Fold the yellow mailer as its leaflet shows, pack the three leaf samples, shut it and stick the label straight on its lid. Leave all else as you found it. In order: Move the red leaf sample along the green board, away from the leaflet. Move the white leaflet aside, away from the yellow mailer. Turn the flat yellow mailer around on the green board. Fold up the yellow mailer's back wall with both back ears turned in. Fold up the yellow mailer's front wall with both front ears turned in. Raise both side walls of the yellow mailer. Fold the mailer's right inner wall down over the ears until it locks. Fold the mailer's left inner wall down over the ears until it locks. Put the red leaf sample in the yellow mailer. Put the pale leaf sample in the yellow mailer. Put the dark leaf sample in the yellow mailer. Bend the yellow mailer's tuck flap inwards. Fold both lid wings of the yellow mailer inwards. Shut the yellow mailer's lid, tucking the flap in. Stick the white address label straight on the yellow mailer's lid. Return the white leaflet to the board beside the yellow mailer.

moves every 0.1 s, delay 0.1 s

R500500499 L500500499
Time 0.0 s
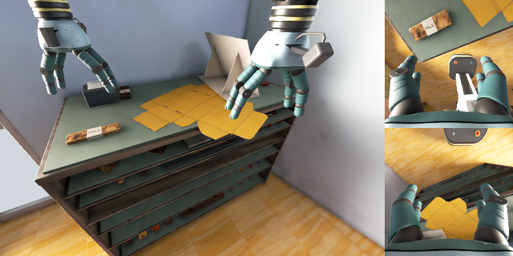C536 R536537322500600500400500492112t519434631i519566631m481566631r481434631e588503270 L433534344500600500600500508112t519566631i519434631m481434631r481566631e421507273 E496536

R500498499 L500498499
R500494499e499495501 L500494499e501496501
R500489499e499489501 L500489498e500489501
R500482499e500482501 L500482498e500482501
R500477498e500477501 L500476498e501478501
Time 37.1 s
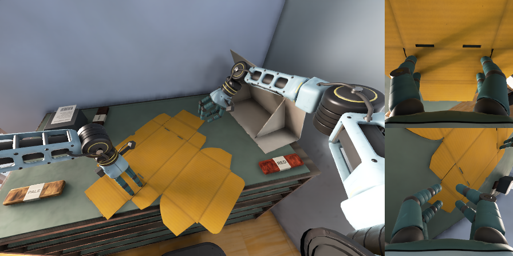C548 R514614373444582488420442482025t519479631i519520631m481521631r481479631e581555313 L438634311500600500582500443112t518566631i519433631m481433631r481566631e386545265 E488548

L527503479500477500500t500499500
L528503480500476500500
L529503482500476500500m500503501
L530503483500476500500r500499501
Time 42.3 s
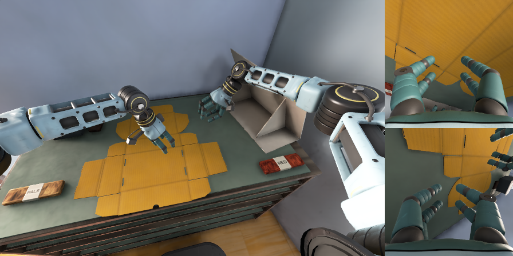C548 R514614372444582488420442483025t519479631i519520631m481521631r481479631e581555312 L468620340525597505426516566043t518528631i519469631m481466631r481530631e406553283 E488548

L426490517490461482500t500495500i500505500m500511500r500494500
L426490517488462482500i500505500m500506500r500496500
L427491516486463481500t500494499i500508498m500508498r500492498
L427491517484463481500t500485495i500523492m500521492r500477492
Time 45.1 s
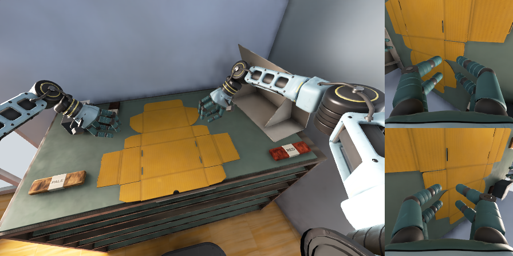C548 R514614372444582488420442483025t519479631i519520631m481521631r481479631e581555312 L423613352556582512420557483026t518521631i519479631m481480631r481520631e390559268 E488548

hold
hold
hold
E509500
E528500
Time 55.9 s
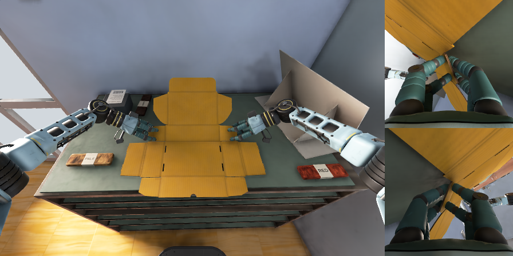C548 R542626357419559501468457416000t519496629i519512633m481498626r481486631e603572285 L459626357581559502467543584000t519503630i519487633m481500627r481513632e396576283 E500548

R500501497528479500500i500467479m500496499 L500501497527521501500i500532480m500508497
R500501497528479499500 L500502497527521501500
R499500498528479498500e497500503 L501501497527521502500t499489494m500507498
R499500498528479498500t500510494m500497500 L501501498527521502500t499488493i500528483m500506499
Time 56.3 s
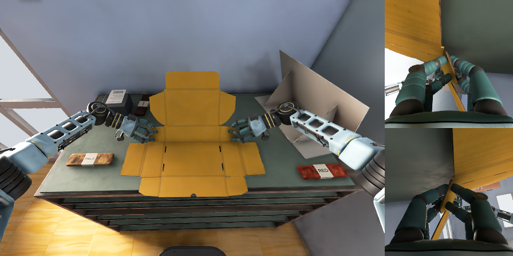C548 R542627357417556501489485402000t519494630i519510632m481499626r481486631e603575284 L458627356583556502488514598000t519505631i519490631m481500627r481513632e397578282 E500548

R499500498527480498500t500511494i500471481m500498501 L501500498528520503500
R499499498527480498500 L501501498528520503500
R498499498528480498500r500528486 L502500498528519503500t499486492i500524485m500506499
R498499498528481498500i500474483m500495499r500527485 L502499498527519503500
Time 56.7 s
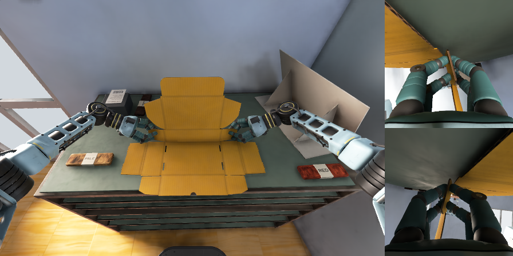C548 R542627356417556500512517402000t519493630i519507631m481501627r481488631e603575284 L458627356583555501510483598000t519507632i519493630m481499628r481511632e397579281 E500548

R498498497528481498500t499513493m500492497r500526485 L502499497527519503500m500509497r500472484e501497502
R498498497527482498500m500489496 L503499497527519503500m500512495r500472484
R498498496527482499500 L503499496527518502500
R498498495527482499500 L502499496527518502500
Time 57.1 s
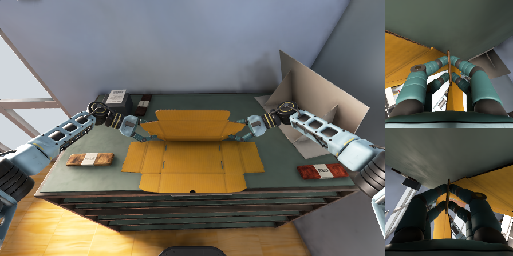C548 R542627356417556499532546417000t519493630i519506631m481504629r481491630e603576284 L459627355583556500531454583000t518506631i519493630m481496630r481509631e397579281 E500548

R498499494527481499500 L502500495527518501500
R497499494527481500500 L502500494527519501500
R497500493527481500500 L502501493527519501500
R498501492526482501500 L502501492526518501500
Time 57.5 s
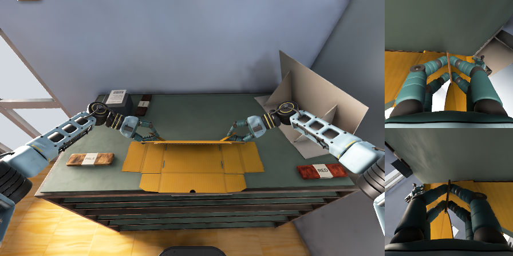C548 R541626355418558500548568444000t518494630i519507630m481503630r481489631e604577282 L459626354582557501547432557000t518506630i519493630m481496630r481510632e396580281 E500548

R498501494518486501500t500511495i500475484m500491495 L502502494518513500500
R499501496508493501500
R499501500495502501500 L500502501495499499500t500488494m500510495r500469481
R500501503484509501500 L499502503484491499500
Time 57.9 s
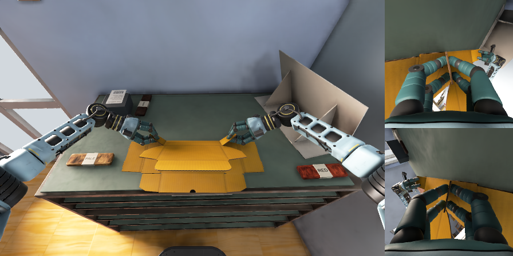C548 R541626353419558501555577468000t519494629i519507629m481501629r481487632e606577281 L460626352581558502554422532000t518505630i519492629m481498630r481512633e394581279 E500548

R501501505477513501500 L499502505477486499500
R501501506474515501500i500475485m500492496r500530481 L499501506475484499500
R501501505474517501500 L499502505474483499500
R501501504474517501500 L499502504474483500500i500524487m500512494r500470480
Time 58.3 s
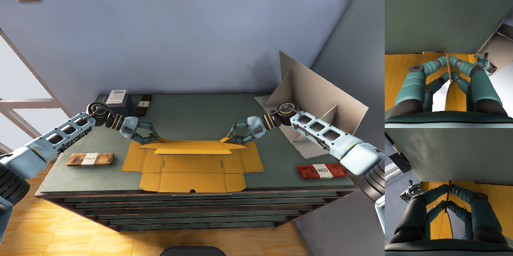C548 R541626355418558500549569446000t519494629i519507629m481503629r481489631e604577282 L459626354582558502547431555000t519505630i519492629m481496630r481510632e395580280 E500548

R500501502474518500500m500488494r500527483 L499501503473482500500
R500501502474518500500 L499501503473482500500m501515493
R500501502474518500500m500486494r500524484 L499501502474482500500
R500500501474518500500 L500501501474481500500
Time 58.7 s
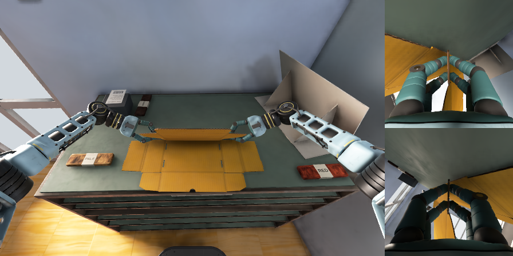C548 R542627356418557499534548419000t519493630i519506630m481505630r481492630e603576283 L459627355582557500533452581000t519506631i519493630m481494631r481507631e397579281 E500548

R500500501474519499500 L500501501474481501500m501516492r501474483
R500500501474519499500 L500501501473481501500
R500500500474519499500m500484493r500522486 L501501501473481501500
R499500500474519499500e499494505 L501500500473481501500
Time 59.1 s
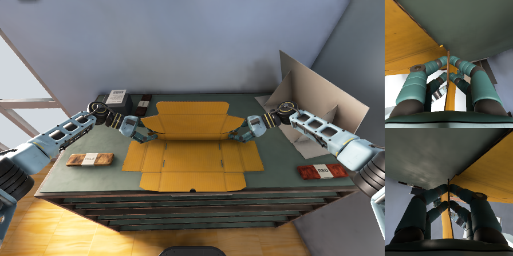C548 R542627356418557499515521403000t519493630i519506630m481506630r481493629e603576284 L458627356582557500515479597000t519506631i519493630m481493631r481506630e397579282 E500548

R499500500474518498500 L501500500474481501500
R499499499475519497500 L501499499475480503500
R497497495481523492500 L503498495481477508500
R496495490488527485500 L505496491487473515500
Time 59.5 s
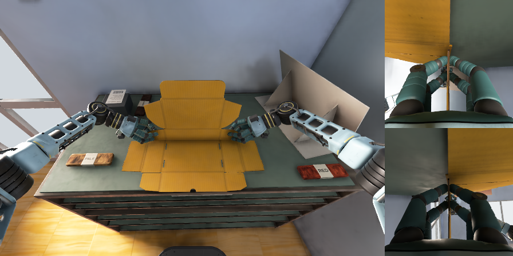C548 R542627356418557500495491401000t519493630i519506630m481506630r481493629e603574284 L458627356583556501493508599000t519506631i519493630m481493631r481506630e397578282 E500548

R493493488493530481500 L506493488492470518500
R491492488495531481500 L508493488494468519500i501524485r501476485
R489493491495532483500 L510493491495467517500
R487494493495532484500i500474484m501487494 L512494493495467516500
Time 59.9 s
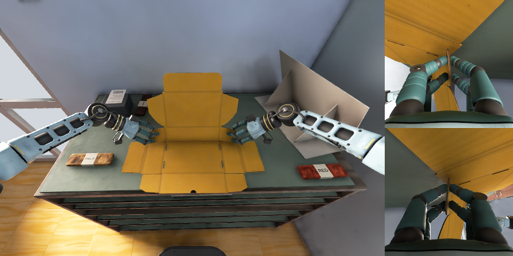C548 R541626354431571517460483410000t519493630i519507630m481505630r481491629e611566278 L459626354569571518459517590000t519506631i519492631m481494630r481507630e388571276 E500548

R485495494494533485500 L514494495494467515500i501525484m501514494r501473484
R484495495494533485500i500475484m501489495 L515495496494467514500
R483496497493533486500 L516496499493466513500e517488524
R482498500493533487500 L517498501492466513500
